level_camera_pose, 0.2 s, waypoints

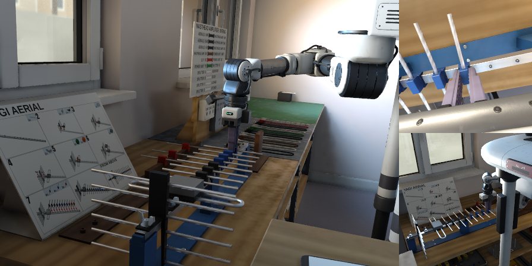R 115 279 1133, 1 100 0, 34 0 94, 13. Base. Camera 410, 1 21 98, 100 -6 0
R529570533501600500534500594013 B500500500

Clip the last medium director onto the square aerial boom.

R529572533500600500533500594000 B499500500
